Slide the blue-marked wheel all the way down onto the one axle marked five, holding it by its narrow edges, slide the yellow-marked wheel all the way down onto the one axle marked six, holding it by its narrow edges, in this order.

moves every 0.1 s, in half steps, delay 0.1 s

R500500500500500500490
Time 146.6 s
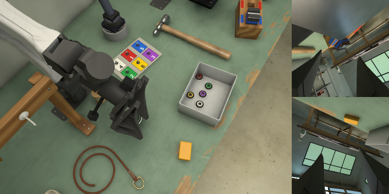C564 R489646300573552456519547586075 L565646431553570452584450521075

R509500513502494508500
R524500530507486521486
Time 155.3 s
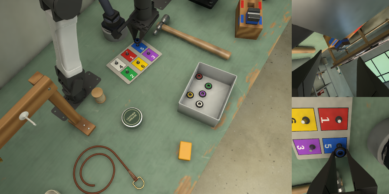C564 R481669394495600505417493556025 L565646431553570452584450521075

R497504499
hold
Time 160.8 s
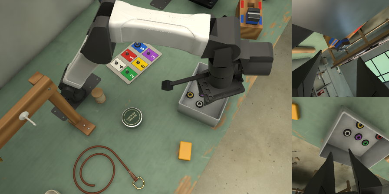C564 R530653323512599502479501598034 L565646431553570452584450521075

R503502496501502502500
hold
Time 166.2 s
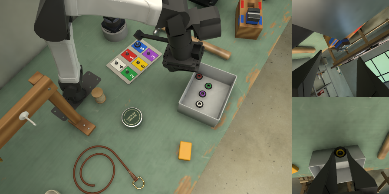C564 R507653353518598502535492593025 L565646431553570452584450521075

R418540566496486518500
R423544563494488522500
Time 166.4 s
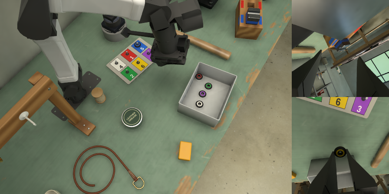C564 R499655360517599502530493595025 L565646431553570452584450521075

R432544555494488522500
R441540546494490519500
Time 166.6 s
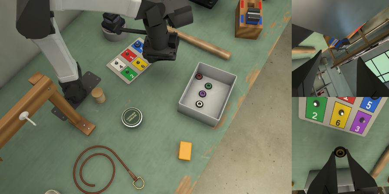C564 R492660366510600501526496597025 L565646431553570452584450521075

R450534534495492516500
R462524526497494511500
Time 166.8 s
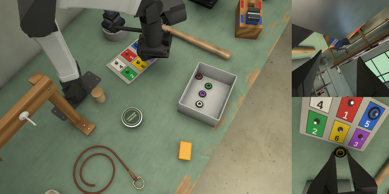C564 R486664370503600500522500598025 L565646431553570452584450521075

R476514515
R489508506499498503500
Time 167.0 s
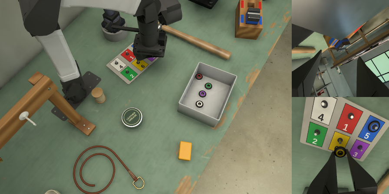C564 R482666373499600497519503598025 L565646431553570452584450521075

hold
hold
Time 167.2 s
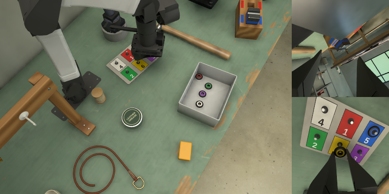C564 R481667373498600498519502598025 L565646431553570452584450521075

R501500502
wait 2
R500508500
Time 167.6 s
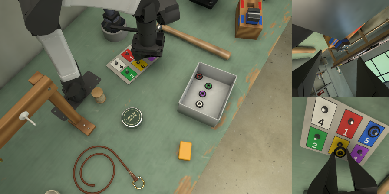C564 R481667373498600498519503598025 L565646431553570452584450521075

R500514500
R498516501
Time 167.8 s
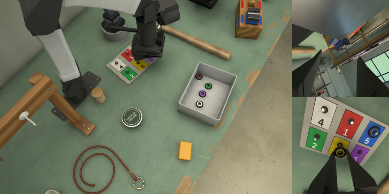C564 R481668373498600498519503598025 L565646431553570452584450521075

R498512501
R500508500
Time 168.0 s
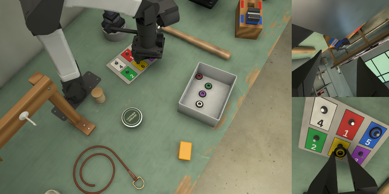C564 R481669374498600498519503598025 L565646431553570452584450521075

hold
hold
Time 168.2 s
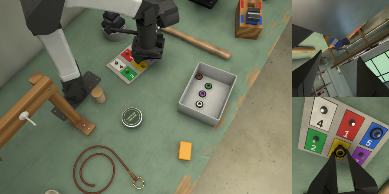C564 R481670373498600498519503598025 L565646431553570452584450521075

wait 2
R500504500
R499508498
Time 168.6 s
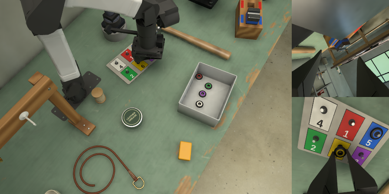C564 R481670373498600498519503598025 L565646431553570452584450521075

R499510498
R500508500
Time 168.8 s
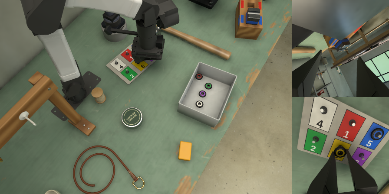C564 R481671373498600498519503598025 L565646431553570452584450521075

hold
hold
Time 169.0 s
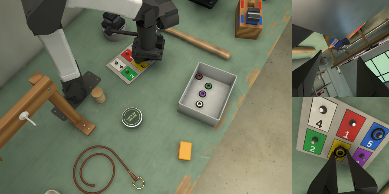C564 R481671373498600498519502598025 L565646431553570452584450521075

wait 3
R499510498
R499518498
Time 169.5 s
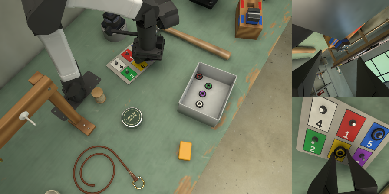C564 R481671373498600498519502598025 L565646431553570452584450521075

R497520499
R497516499
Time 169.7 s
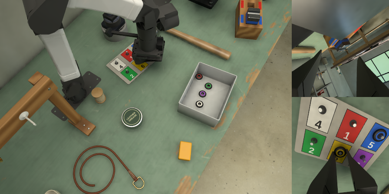C564 R481673373498600498519502598025 L565646431553570452584450521075

R497510499
hold
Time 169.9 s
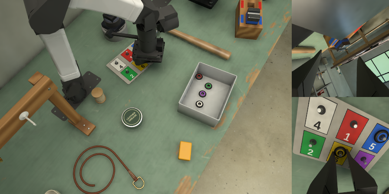C564 R481674373499600498519502598025 L565646431553570452584450521075

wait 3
R499504498499500503513
hold
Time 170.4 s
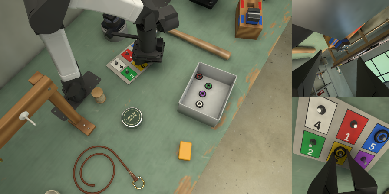C564 R481674373499600498519502598025 L565646431553570452584450521075

hold
hold
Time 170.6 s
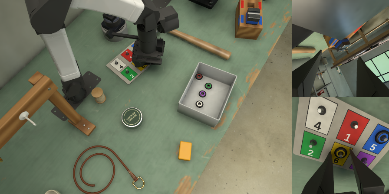C564 R481675373497600498519503598038 L565646431553570452584450521075

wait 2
R502486499
R502460499
